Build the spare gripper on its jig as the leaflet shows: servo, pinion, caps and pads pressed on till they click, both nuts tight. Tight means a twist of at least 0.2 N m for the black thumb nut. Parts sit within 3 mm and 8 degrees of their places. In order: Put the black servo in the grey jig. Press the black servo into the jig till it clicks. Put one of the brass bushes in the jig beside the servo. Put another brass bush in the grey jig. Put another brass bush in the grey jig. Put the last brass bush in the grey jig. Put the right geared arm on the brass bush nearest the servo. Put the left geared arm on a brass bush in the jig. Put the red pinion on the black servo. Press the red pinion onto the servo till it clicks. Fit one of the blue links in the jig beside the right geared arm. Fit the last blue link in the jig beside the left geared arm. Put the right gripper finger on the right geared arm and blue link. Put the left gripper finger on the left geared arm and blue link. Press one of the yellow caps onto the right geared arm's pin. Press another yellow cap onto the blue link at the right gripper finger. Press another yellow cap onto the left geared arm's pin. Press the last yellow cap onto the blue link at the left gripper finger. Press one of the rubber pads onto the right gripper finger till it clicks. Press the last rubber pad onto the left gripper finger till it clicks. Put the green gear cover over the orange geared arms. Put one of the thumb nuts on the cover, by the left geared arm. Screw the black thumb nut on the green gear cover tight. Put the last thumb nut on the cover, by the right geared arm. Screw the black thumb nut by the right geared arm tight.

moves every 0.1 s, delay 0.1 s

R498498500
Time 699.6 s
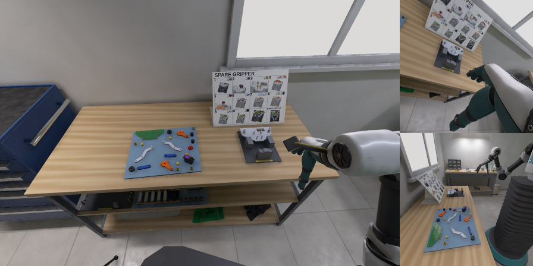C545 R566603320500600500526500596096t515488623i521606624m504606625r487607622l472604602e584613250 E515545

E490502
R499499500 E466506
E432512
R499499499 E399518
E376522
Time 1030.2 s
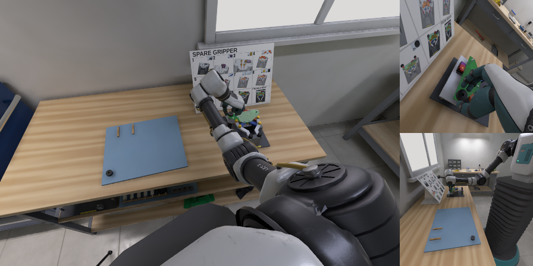C553 R534647391500600499597500525030t516524624i524570625m506569625r490542558l478541552e527612309 E469553

R500498499501439500500r500499505l501498504
R499498500501439501500r500500504l501498503
R499498499501438501500r500500502l501499503
R499498499500439501500r500500502
R499498499500440501500
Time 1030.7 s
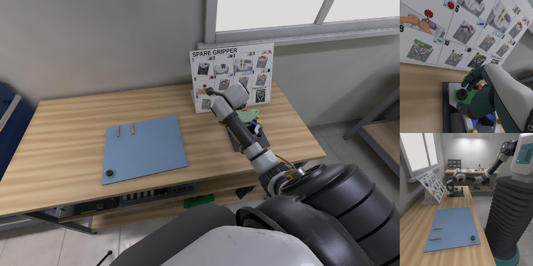C553 R534647391501600499514500599031t515524624i524570625m506570625r490540565l479539558e560616294 E469553

R498497499500444501500r500500502l500500501
R498497499500449502500r500500501
R498498499500453502500
R499498500500456502500
R499497501500456502500
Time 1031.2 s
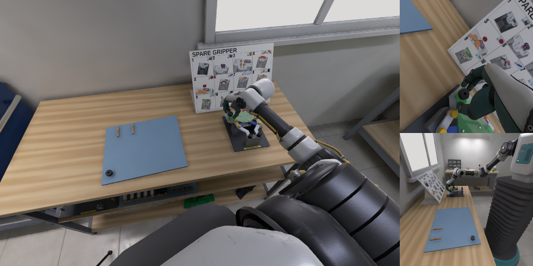C553 R533647390501600500432501573031t515524624i524570625m506570625r490540566l479539559e578601299 E469553

R500497501500456501500
R500497500500456501500
R499497500499455501500
R499498500499454501500
R498499500500454500500t500501500
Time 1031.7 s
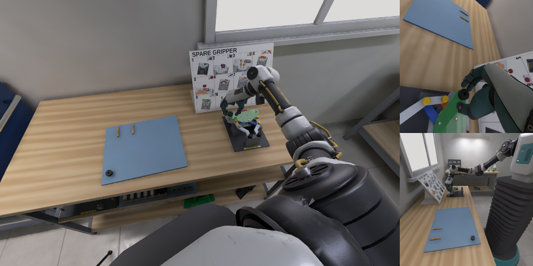C553 R533647391500600500400500505031t515524624i524570625m506570625r490540566l479539559e565597314 E469553

R498499498500458500500t500505500i499496500m500496500
R498499498500465500500
R499499497500471499500i500496500m500496500
R499498497500482499500t500504500i500496500m500496500
Ri500496500m500496500
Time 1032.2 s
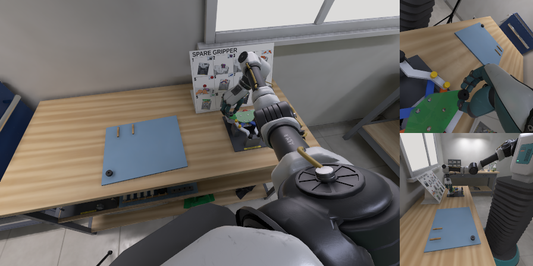C553 R533648391499600501413500450022t516528624i524565625m506565625r490540566l479539559e544587328 E469553

Rt499499500i500496500m500495500
Rt499501500i500501500m500499500
Rt500509498i500498499m500497498r500500499
R500498498500506500500t501515496i499496498m500496497r500500497l501501498
R500498498500516500500t500510497i499497499m500497498
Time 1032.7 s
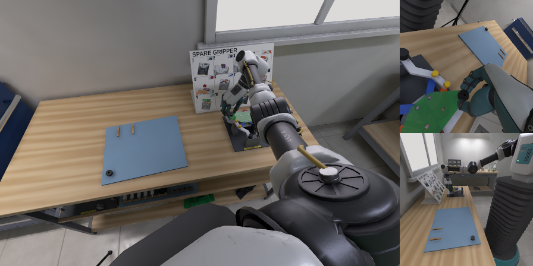C553 R533648391500600500413500450020t516529625i524563625m506564625r490540565l479539559e543586329 E469553

R500498497500525500500t500511497i499496499m500495499r500500497l501501497
R500498497500535500500t501512497i499494499m500494498r500500497
R500498497500542500500t502514496i499493498m500492497l500500498
R500498497500546500500t503516495i499492498m499491496r500500497l500500498
R500498498500546500500t503517494m499490496l500500498
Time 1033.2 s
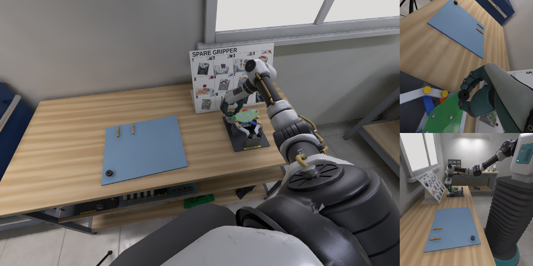C553 R533648391501600500400501502018t514530624i523563625m506564625r490540561l479540555e561596316 E469553

R500498498500545500500t504517495r500501497l500501498
R500498498501545500500l500501498
R500499498501544500500r500501498l500501498
R500499498501544500500
R500499498501545500500r499501498l500501499
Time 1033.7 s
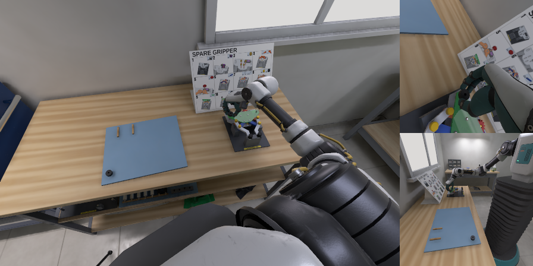C553 R533648390500600500431500572017t514531624i524563625m505564625r490541557l478541552e578600300 E469553

R500499499500547499500
R500499499500551499500
R501499499500556499500
R501499499500560499500i498491497r500501500
R501499499499561498500
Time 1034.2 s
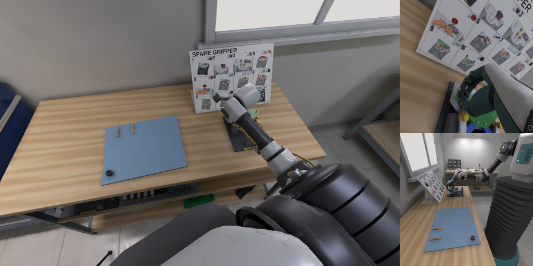C553 R533648391499600500511500599017t516531624i524564625m506564625r490542556l478542551e565613293 E469553

R501499498499562498500
R501499498499562498500
R501498498499561498500
R500498498499561499500
R500498498499557499500t500510497i499494498m500496498
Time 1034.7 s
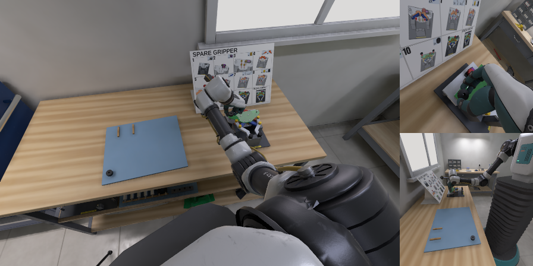C553 R533648391499600500592501539017t517530624i523563625m506562625r490543556l478542551e534616302 E469553

R500498497499549499500t500502500i500499500m500499500
R500497497499531499500t501499500i500502500m500502500
R500497497500502499500t502497500i500505500m500504500
R500496498501475500500t502496500i500506500m500506500r500499501l500499501
R500496498500456501500t500496499r500498504l500500503
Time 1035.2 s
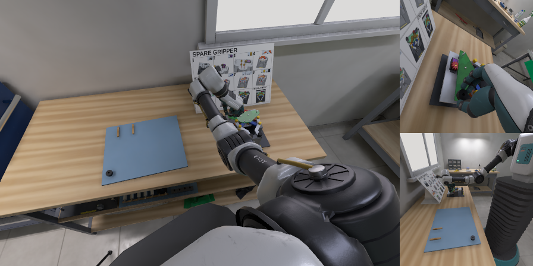C553 R533648390500600499600500491024t517527625i524567625m506565625r490543556l478542551e522606314 E469553

R501496499500447500500l501498505
R500498499501443500500t498499500m501501500r500498504l500499503
R499498499501443500500r500499505l501498504
R499498500501443500500
R499498500500444501500r500501503l501499503
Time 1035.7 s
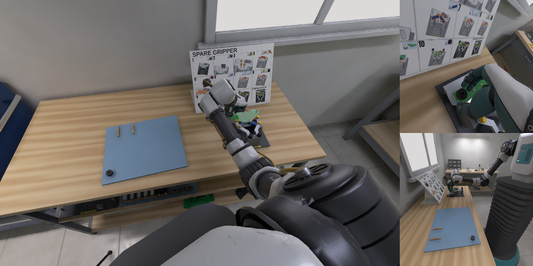C553 R533647391501600499566500575031t515524624i524570625m506569625r490540563l478539557e539618299 E469553

R499498499500443501500m500501501r500500502
R499497499500443501500l500500501
R499498499500444501500r500500501
R499498499500447502500
R499498499500451502500
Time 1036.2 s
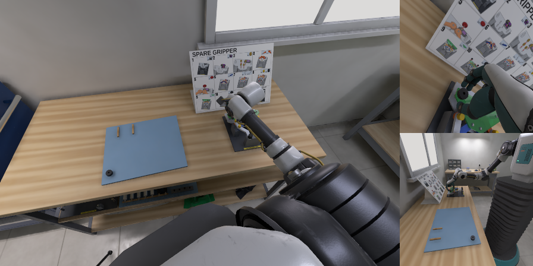C553 R533648390502600499466501594031t515524624i524570625m507570626r490540566l479539559e573607295 E469553

R499497500500455502500
R499497501500457501500
R500498501500458501500
R500499500500458501500t500505500i500496500m500494500
R499499500500461501500i500495500
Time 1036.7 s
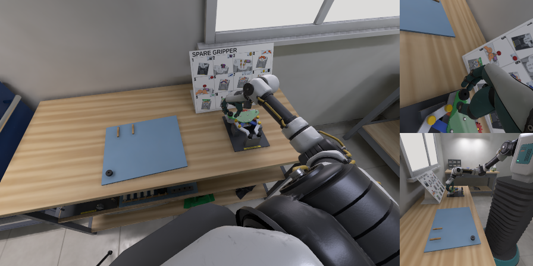C553 R533648391501600500414501551031t515524624i524570625m507570626r490540566l479539559e577599302 E469553

R498499499500465501500t500505500i500495500m500497499
R498499498499477501500t500505500i500495500m500500499
Rt500499500i500495500
R500498499500498500500i500495500m500501500
Ri500495500
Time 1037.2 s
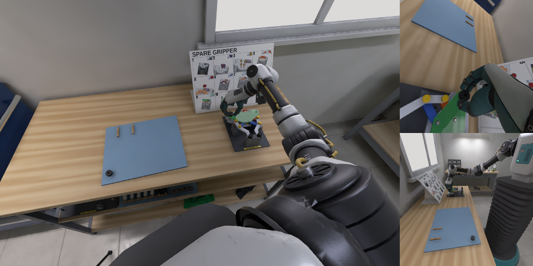C553 R533648390500600500401500512022t515527625i524562626m507567625r490540566l479539559e567598312 E469553

Rt500505499i499498499m500498499
R500499499500504500500t500510498i499497499m500496499r500500498l500501498
R500499499500511499500t500510498i499497498r500500497l501500497
R500498499500517499500t500510497i499495498m500497499r500500497l501501497
R500498500500520500500t501511497i499494498m499495498r500500497l501501497
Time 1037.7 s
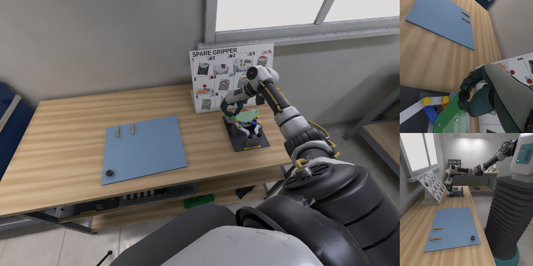C553 R533648391501600500403501525019t514530624i524562625m507566625r490540563l479539557e570598309 E469553

R500498500501520500500t502512497i499493498m499494498r500500497
R499498501501520500500t503513497i498492498m499493498r500500497l500500498
R499498501500518500500t504515495m500492497r500500497l500500498
R500498501500513500500t505517495i498492498m500491497l500500498
R500498501501509500500i498492497r500501497l500501498
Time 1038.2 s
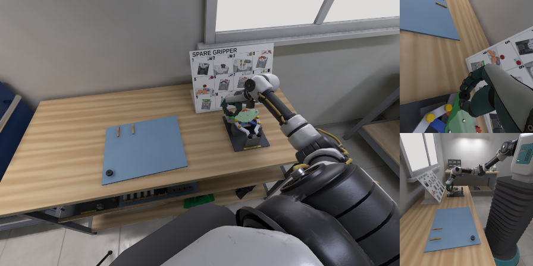C553 R533648391500600499414500552017t513531624i524560625m506566625r490540559l479540553e575599304 E469553

R500498501501507499500l500501498
R500498501500507499500
R501498501500507500500
R499499499500498500500r500502499l500501499
hold
